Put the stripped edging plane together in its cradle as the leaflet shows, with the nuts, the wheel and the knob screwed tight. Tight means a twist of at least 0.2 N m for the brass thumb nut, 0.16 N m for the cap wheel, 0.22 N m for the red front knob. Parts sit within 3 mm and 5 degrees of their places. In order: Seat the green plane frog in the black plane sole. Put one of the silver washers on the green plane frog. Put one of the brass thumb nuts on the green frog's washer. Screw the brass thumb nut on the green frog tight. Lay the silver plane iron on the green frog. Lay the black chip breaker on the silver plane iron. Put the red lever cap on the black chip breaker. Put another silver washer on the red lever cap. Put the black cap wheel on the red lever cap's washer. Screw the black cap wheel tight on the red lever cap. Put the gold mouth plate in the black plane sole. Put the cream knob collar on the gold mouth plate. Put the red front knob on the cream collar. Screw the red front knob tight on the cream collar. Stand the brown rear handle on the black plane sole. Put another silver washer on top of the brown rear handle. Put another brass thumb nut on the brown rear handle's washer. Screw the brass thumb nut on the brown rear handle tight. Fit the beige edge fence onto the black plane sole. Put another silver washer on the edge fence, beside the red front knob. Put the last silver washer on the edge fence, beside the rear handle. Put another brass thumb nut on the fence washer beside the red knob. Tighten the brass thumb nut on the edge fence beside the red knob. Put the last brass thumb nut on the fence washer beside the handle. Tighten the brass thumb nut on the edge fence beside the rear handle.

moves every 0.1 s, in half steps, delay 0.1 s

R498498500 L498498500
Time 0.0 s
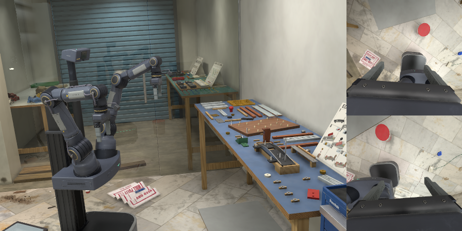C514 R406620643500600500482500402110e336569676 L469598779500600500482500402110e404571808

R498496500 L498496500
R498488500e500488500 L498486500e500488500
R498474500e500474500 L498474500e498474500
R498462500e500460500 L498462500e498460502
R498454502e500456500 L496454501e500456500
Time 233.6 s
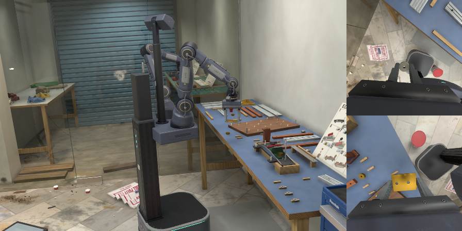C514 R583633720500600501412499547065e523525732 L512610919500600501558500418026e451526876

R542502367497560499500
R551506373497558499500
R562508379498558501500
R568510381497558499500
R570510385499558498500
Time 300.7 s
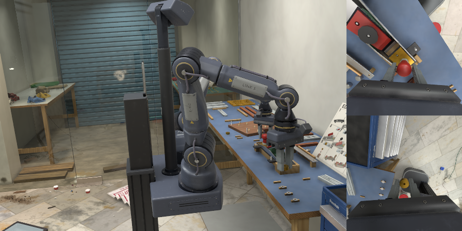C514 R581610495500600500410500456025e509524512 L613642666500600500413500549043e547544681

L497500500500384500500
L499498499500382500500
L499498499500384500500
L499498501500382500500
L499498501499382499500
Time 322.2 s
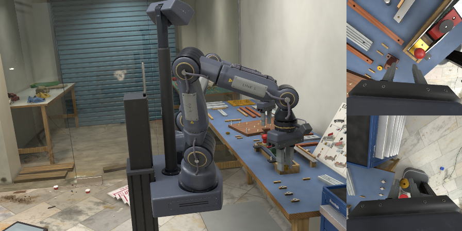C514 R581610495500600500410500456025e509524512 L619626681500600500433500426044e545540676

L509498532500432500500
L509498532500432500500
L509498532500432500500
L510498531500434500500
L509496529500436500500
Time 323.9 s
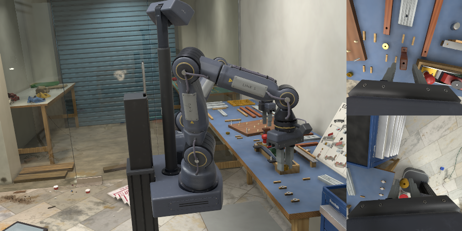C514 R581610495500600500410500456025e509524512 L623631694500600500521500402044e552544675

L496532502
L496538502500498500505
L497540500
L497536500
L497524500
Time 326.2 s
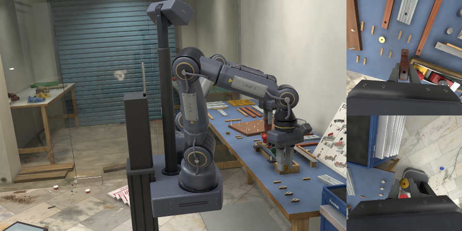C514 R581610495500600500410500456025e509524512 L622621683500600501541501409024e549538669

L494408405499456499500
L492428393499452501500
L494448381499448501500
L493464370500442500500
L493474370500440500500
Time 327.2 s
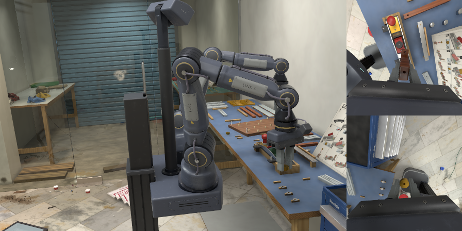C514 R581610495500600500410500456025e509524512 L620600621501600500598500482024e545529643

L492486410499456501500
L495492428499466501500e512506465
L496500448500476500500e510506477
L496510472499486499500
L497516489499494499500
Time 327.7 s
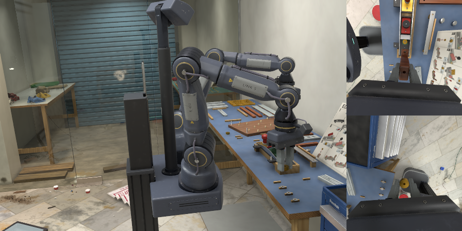C514 R581610495500600500410500456025e509524512 L619599604500600500600500509024e547530634

L497512500
hold
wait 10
L499500501
L499504501
L500508503
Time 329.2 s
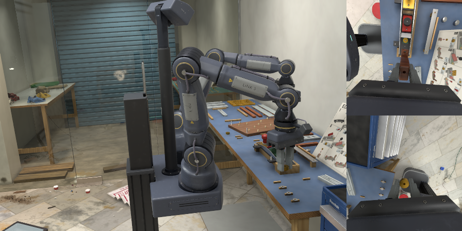C514 R581610495500600500410500456025e509524512 L619601604500600500600500510024e547531634

L500510503
L500508503
L499508504503498500500
L499508504
L499506501
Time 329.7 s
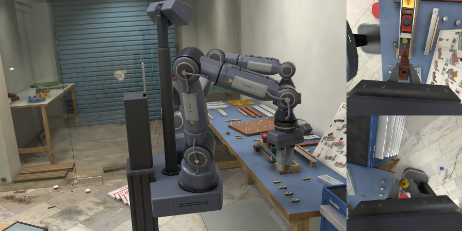C514 R581610495500600500410500456025e509524512 L619604605500600501599500510024e548531634

L497506500
L497506500
L497508503
L497508503
L497510503
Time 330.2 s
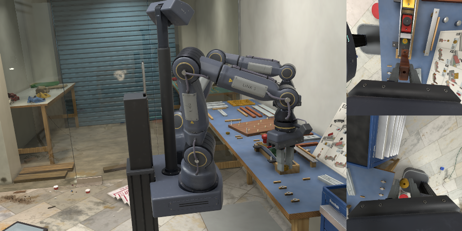C514 R581610495500600500410500456025e509524512 L619606605500600501599500510024e548531634

L499508501
L499506501
hold
hold
hold
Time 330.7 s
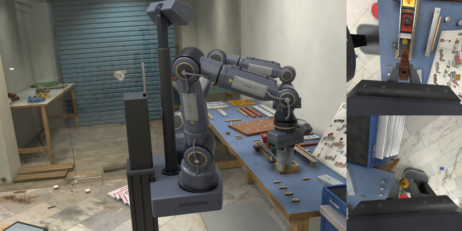C514 R581610495500600500410500456025e509524512 L619608605500600501599500510024e549532633

L497512500
L497526500
L497542503
L497546503
L497550503
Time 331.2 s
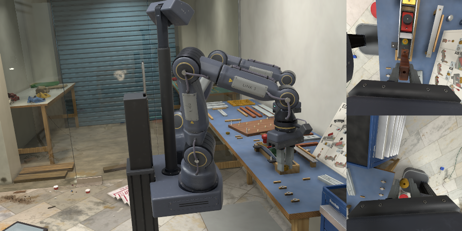C514 R581610495500600500410500456025e509524512 L619615604500600501599500510024e550533633

L499552501
L499552501
L499548501
L499540501
L499530501
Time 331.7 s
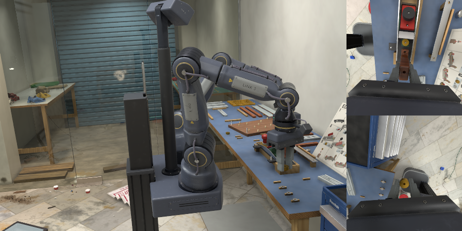C514 R581610495500600500410500456025e509524512 L619628604500600501599500510024e554535631

L499522501
L499514501
L499512501
L499510501
L499510501
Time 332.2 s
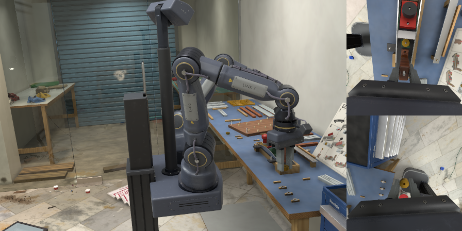C514 R581610495500600500410500456025e509524512 L619633604500600501599500511024e556537630

L497506503
L497504503
hold
L499504501
hold
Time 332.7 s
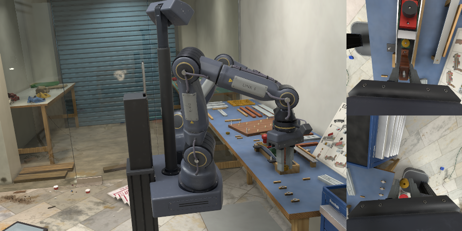C514 R581610495500600500410500456025e510524512 L619633605500600500599500511024e556537631

L499498501500500500500
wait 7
L499498501500500500515
L499498501500500500507
hold
hold
hold
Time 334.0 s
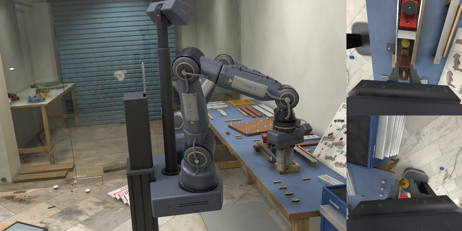C514 R581610495500600500410500456025e509524512 L620633605500600500599500511031e556537631

L496492502
L496478502
L496454499501504499500
L494432492501510499504
L489426477499524499500
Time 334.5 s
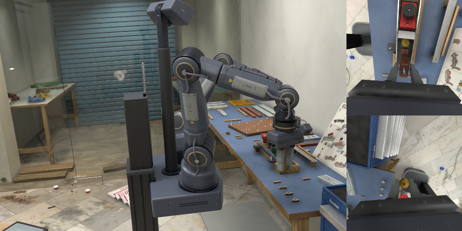C514 R581610495500600500410500456025e509524512 L619625604500600501600500507031e553534631

L481440459500540500500
L474460445500556500500
L470476435501566501500
L470486432500568500500
L469492429500570500500
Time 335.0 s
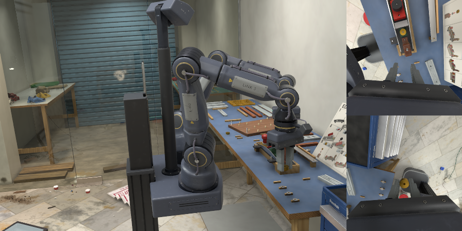C514 R581610495500600500410500456025e509524512 L614615591500600501594500465035e550533629

L471496431500568500500
L469500429500572500500
L470520432500570500500
L470544432499568501500
L471576436499562501500
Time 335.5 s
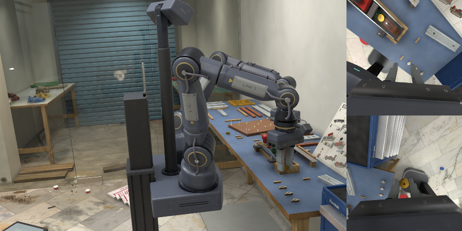C514 R581610495500600500410500456025e509524512 L607617573501600501556500417035e552536623

L476598449500554500500
L480606460500544500500
L484596467500536500500
L487582475500526500500
L491568483499518499500
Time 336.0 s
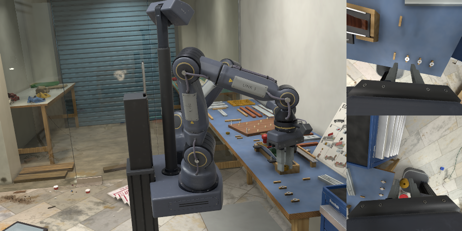C514 R581610495500600500410500456025e509524512 L602643561500600501516501401035e560545614

L494550492499510499500
L497534497
L497518500
hold
hold
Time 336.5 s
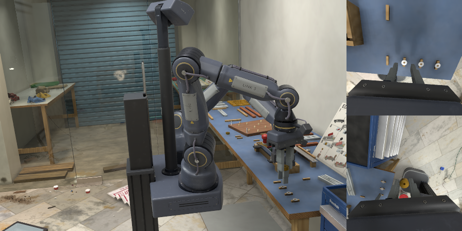C514 R581610495500600500410500456025e509524512 L601652559500600501511501401035e563549611

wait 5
L500500503
hold
hold
hold
L496506502
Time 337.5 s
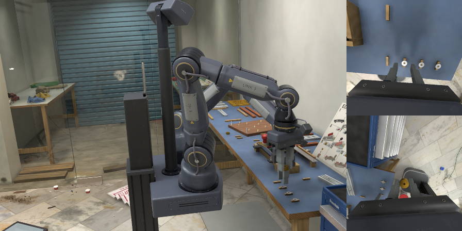C514 R581610495500600500410500456025e509524512 L602652559500600501511501401035e563549611

L496516502499500501500e511512502
L499524501
L500524503
L499520501
L499514501
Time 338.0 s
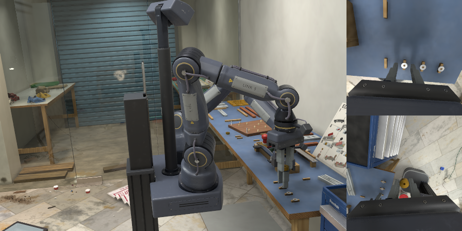C514 R581610495500600500410500456025e509524512 L601658559500600500511500401035e565552611

hold
L499502501
hold
L496498502500500500466
hold
L499498501
hold
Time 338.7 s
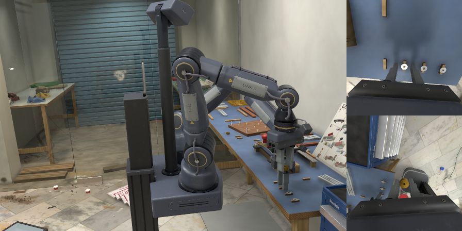C514 R581610495500600500410500456025e509524512 L601658559500600500511500401026e565552611

hold
hold
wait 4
L497482503
L499462504
L502432515
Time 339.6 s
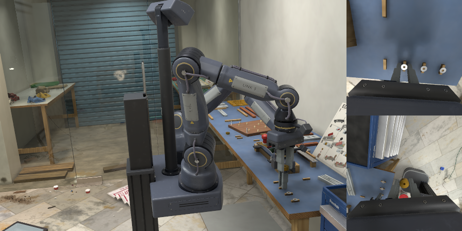C514 R581610495500600500410500456025e509524512 L602656559500600500511500401017e564551612

L510408531
L515392549
L522392560500500500500
L528400576
L533414592
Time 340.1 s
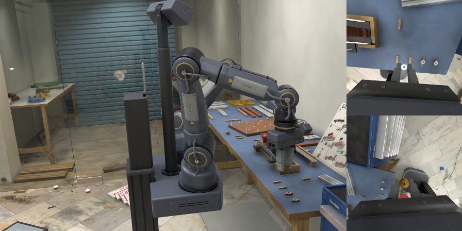C514 R581610495500600500410500456025e509524512 L606632570500600500511500401017e558539625

L539434603500502500500
L542448608
L541460607
L536468597
L528480576
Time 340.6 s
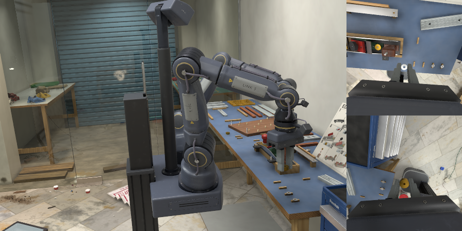C514 R581610495500600500410500456025e509524512 L616618595500600499511499401017e555536641

L520492556501500499500
L510504533
L504514514
hold
hold
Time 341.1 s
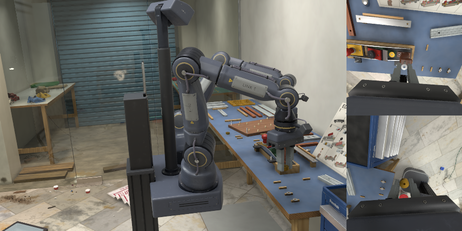C514 R581610495500600500410500456025e509524512 L620618605500600500510500401017e555536644

L497498500
hold
hold
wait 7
L497500500
L497504500
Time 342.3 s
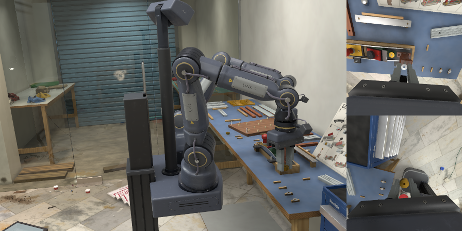C514 R581610495500600500410500456025e509524512 L620618605500600500510500401017e555536644

L496508499
L494510500
L494510500
L494510500
L497508500
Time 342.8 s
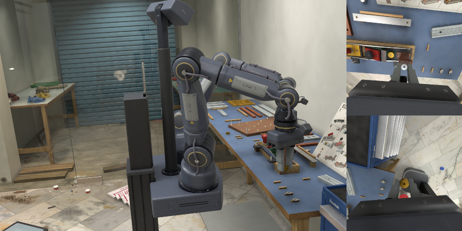C514 R581610495500600500410500456025e509524512 L619621605500600500510500401017e556536643

L497508500
L499508501
L497508503
L499510501
L499510501
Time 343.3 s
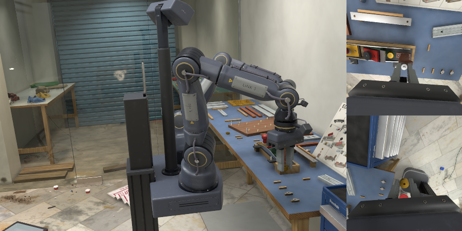C514 R581610495500600500410500456025e509524512 L619624605500600500510500401017e556537643

L497510500
L496510502
L496508502
hold
L499500501
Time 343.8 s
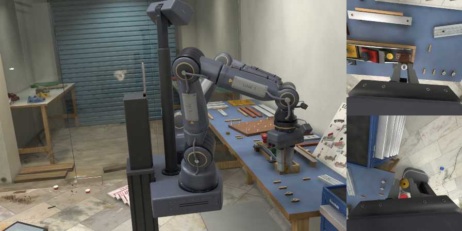C514 R581610495500600500410500456025e509524512 L619626605500600500510500401017e557537643

hold
hold
L499500501499500499514
L499500501499500499506
hold
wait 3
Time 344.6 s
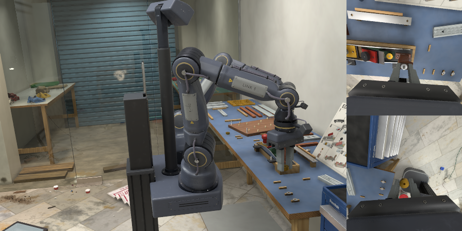C514 R581610495500600500410500456025e509524512 L619626605501600500510500401023e557537643

R499496504 L497492500
R501492511 L497478500
R509490532500498500500 L489460512e485490516
R520494564500494500500 L475450534
R530500595500490500500 L459446563500500500500
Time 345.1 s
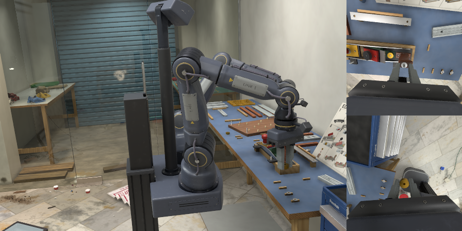C514 R583609499500600500411500455025e510524512 L618620606501600499510499401023e553535647

R537504614500490500500 L444448586
R542504624500490500500 L434456600
R545504629501488499500 L428464607
R545504629501488499500 L425474610
R543504628501488499500 L425484610
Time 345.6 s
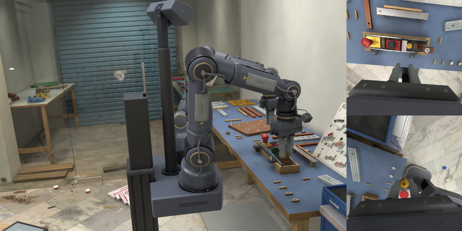C514 R594610529500600500416500446025e524525510 L603609629501600499510499401023e531527661

R544504631500488500500 L424492612
R545506629500488500500 L424496612
R545506627501490499500 L425498610
R545504627501490499500 L424500612501500501500
R543504628501488499500 L425498610
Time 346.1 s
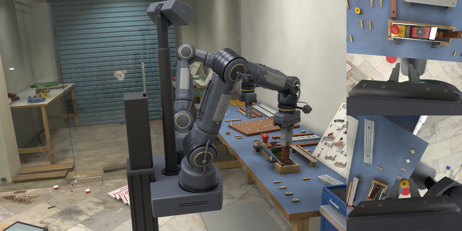C514 R605612562500600500421500438025e549528519 L585608657501600499510499401023e508525668

R545504627501488499500 L425496610
R545504624501488499500 L428494607
R541504615501490499500 L429492603
R537506603501490499500 L435490593
R528510582501492499500 L445490577
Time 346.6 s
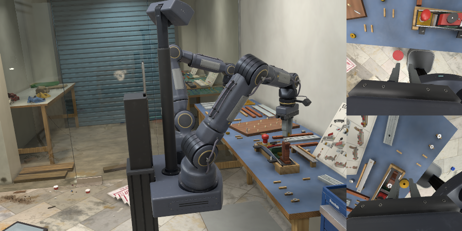C514 R617613594500600500428500431025e568537538 L566607685501600499510499401023e492525666

R520514556 L459492557
R510518528500498500500 L472494537
R503516506 L485496519501500501500
R500510497 L492498506
R498502496
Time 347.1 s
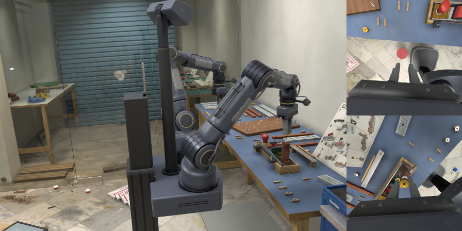C514 R620617604500600500430500429025e572541545 L559606696500600499510499401023e490525664

hold
hold
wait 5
R497498497 L500498494
hold
hold
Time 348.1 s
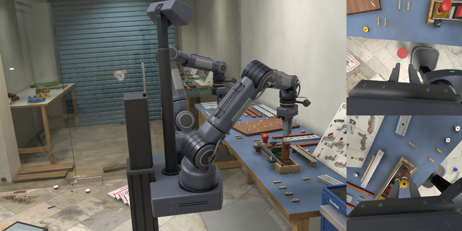C514 R620617604500600500430500429025e572540545 L559606696500600500510500401023e490525664

hold
R497500497
R496502499e505502494
R494506500501500499500
R493508502
R494510500
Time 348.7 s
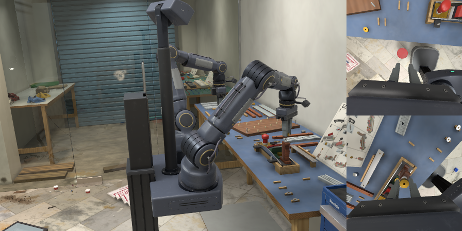C514 R620618604500600500430500429025e572541544 L559606696500600500510500401023e490524664

R494508500 L497498497
R497508500
R499508499
R499508499
R497510497
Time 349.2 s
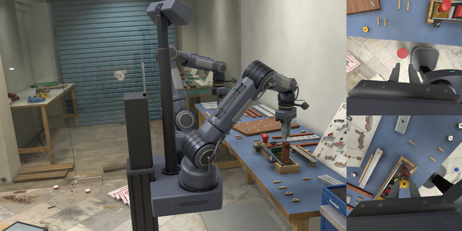C514 R619621605500600500430500429025e573541545 L559606696500600500510500401023e490524664

R497510497
R497508497
R497506497
R497504497
R497502497
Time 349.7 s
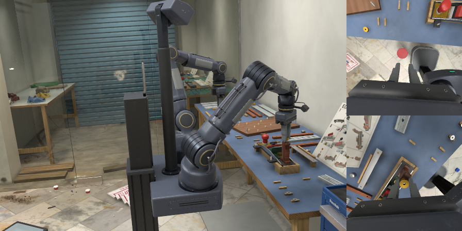C514 R619623605500600500430500429024e573541545 L559606696500600499510499401023e490524664

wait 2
R497500497500502500504
R497498497500508500500
R497498497500536500500
R497498497500568500500
R499498499500584500500
